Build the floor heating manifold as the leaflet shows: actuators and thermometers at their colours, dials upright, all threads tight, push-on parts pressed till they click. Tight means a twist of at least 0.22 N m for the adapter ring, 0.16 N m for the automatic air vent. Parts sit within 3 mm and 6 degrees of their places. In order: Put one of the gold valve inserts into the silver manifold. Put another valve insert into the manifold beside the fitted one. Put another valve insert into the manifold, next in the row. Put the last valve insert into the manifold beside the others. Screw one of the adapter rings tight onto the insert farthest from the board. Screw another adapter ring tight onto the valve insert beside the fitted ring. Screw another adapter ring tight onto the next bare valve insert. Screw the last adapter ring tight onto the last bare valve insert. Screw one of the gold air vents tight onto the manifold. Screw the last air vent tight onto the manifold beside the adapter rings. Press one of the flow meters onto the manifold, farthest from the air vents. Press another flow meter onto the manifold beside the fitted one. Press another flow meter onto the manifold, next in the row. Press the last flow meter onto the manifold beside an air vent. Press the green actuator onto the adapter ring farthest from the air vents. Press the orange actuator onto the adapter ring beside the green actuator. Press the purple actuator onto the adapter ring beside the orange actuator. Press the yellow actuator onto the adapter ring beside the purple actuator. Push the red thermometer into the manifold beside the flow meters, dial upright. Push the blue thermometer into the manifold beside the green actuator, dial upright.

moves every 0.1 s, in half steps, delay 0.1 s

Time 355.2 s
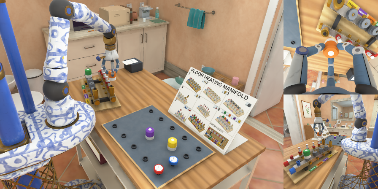C531 R456648556500600499470501595038t500474646i523513646m476515646e415548497

R410486561503480501500
R409490560501480502500
R409496560501480502500
R411506559500480500500
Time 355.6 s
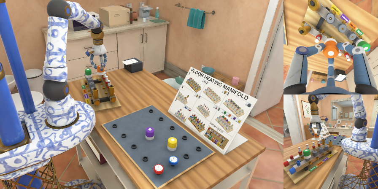C531 R434646572500600499454501589038t500474646i523513646m476515646e411549501

R416516555500482500500
R429532546503484501500e479518540
R449546534503488501500
R470550518m519486490
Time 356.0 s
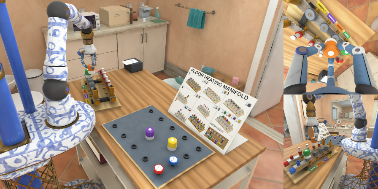C531 R418651583501600499443501582038t500474646i523513646m476515646e407552509

R486546507
R496528501
hold
hold
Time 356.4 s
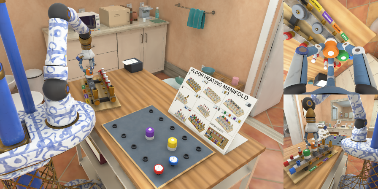C531 R415659585500600500442501582037t500474646i523513646m476514646e406555515

R500498500
hold
hold
R502506499501500502500
R502514499
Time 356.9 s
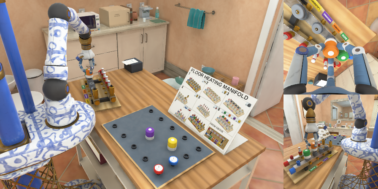C531 R415659585500600500442500582037t500474646i523513646m476514646e406555515

R500520500
R499522498
R499518498
R500512500
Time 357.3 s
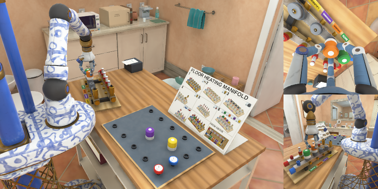C531 R415663585500600500442500582037t500474646i523513646m476514646e406556516

R500506500
R500502500
hold
hold
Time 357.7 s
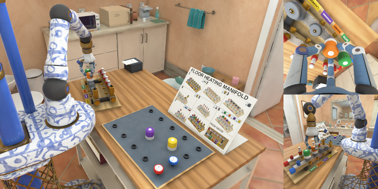C531 R415665585500600500442500582037t500474646i523513646m476514646e407557517

R500502500t500518493i480488490m521485489
R500508500t500518492i479488489m522485488
R500514500
R500516500
R500520500
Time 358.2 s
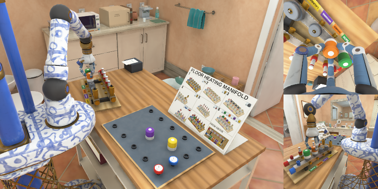C531 R415666584500600500442500582037t500474646i523513646m476514646e407557518

R501526502
R501526502m522487489
R501526502
R501526502
hold
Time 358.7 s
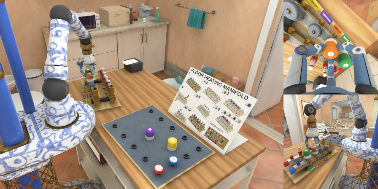C531 R415667584500600501442499582037t500474645i523513645m476514645e407558518

R501526502
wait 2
R501518502
R501508502
R501500502
R501494502
R503492501
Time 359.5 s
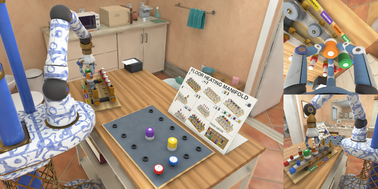C531 R415666584500600500442500582037t500474646i523513645m476514645e407557518

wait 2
Rt500509497i488493496m512493496
Rt500499500i500499500m500499500
Ri501500500m499500500
Rt500499499i501501499m499501499
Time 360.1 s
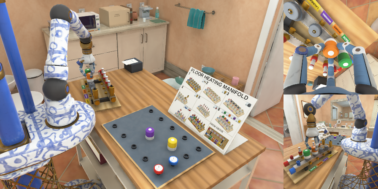C531 R415666584500600500442500582039t500473646i524513646m476515646e407557517

R500498500t500499499i501501499m499501499
Rt500498500i501501500m498501500
Rt500494501i504503500m495503501
Rt500494501m496502501
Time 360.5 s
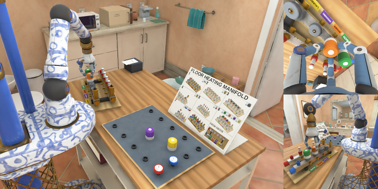C531 R415665585500600500442500582044t500470646i526515646m474516645e407557517

hold
Ri502501500m498501500
hold
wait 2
R502474499
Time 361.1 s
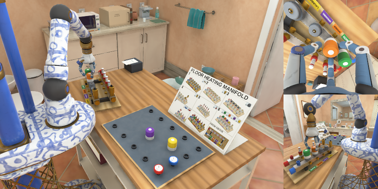C531 R415665585500600500442500582054t500465647i530517646m469518646e407557517

R505450496500502500500t500498500i502501501m499500501
R513442482500508500500
R527450469500514500500m499500500
R543462450500518500500
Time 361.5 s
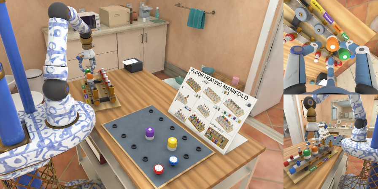C531 R417656582500600501445499584057t500463647i532518647m468518647e407554513

R557476436498520501500
R564492427498522501500
R567504422497524499500
R568510419497524499500
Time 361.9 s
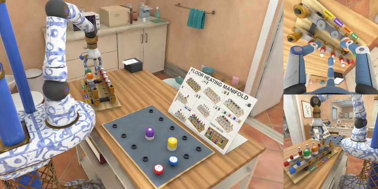C531 R429652568499600501459499591057t500463647i532518647m468518646e409549501

R568514419499524498500
R571516420500524500500
R569518421498524501500
R569518421497522499500
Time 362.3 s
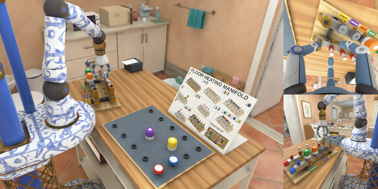C531 R443655551499600501476498597057t500463647i532518647m468518646e411546492

R569518421497524499500
R568516419497524499500
R569516421497524499500
R569518421499524498500
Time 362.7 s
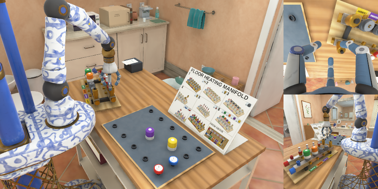C531 R457659533499600501493499600057t500463647i532518647m468518646e414545487

R569518421499524498500
R569516421497522499500
R569518421497522499500e526508512
R571518420499524498500e529510515
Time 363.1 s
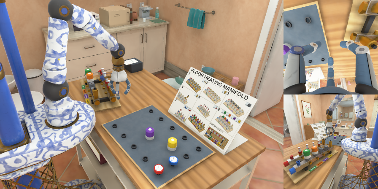C531 R472663516499600500510500599057t500463647i532518647m468518646e418545486

R569518421499524498500
R571518420499524498500
R569518423499524498500
R569516421498524501500
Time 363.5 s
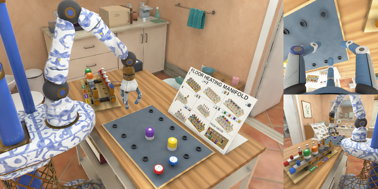C531 R486667498500600501528499596057t500463647i532518647m468518646e426548488

R569516421498524501500
R569518421499524498500
R567520422499522498500
R563524428499520498500
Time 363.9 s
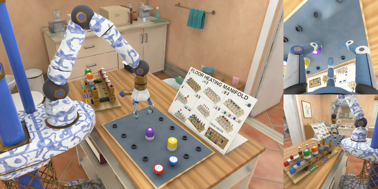C531 R500670481499600500544500590057t500463647i532518647m468518646e439552489

R557528436499516498500
R542532452
R525530469
R510520488
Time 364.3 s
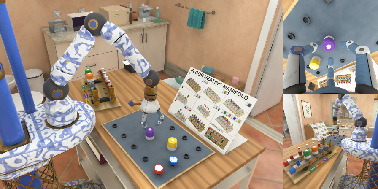C531 R511677468499600500552501585057t500463647i532518647m468518646e452559487

R503506497
hold
hold
R498508501
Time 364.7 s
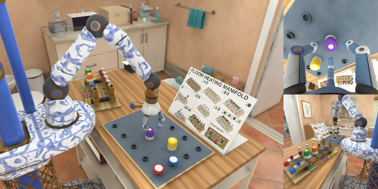C531 R511678467499600500552500585057t500463647i532518647m468518646e454561486

R496516501
R498524501
R500528500
R500526500
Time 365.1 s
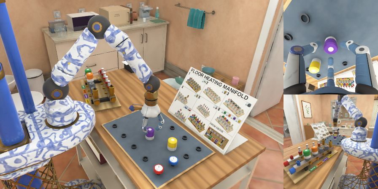C531 R511682467499600500552500585057t500463647i532518647m468518646e455562486

R498520501
R498510501
R500504500499502498500
hold
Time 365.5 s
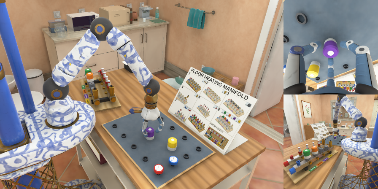C531 R511686468499600500552500585057t500463647i532518647m468518646e458564486

Rt500503500i497498500m502499500
Rt500505500i495497500m504498500
Rt500505500
Rt500505500i495497500m504498500
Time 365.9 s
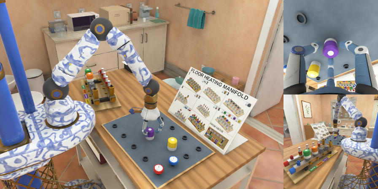C531 R511686468500600499553500585051t500466647i529516647m470517646e458564486

Rt500505500i495497500m504498500
Rt500505500i495497500m504498500
Rt500505500i495497500m504498500
Rt500500499i499500499m501499500
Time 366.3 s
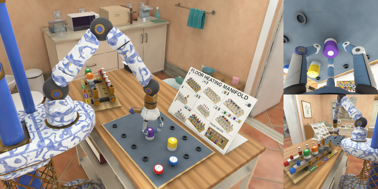C531 R511686468500600499553500585041t500472647i524514647m474515647e458564486

Rt500506497i491495496m507496497
Rt500512495i484491492m515491493
Rt500517493i478488489m521488490
hold
Rt500516494i480489490
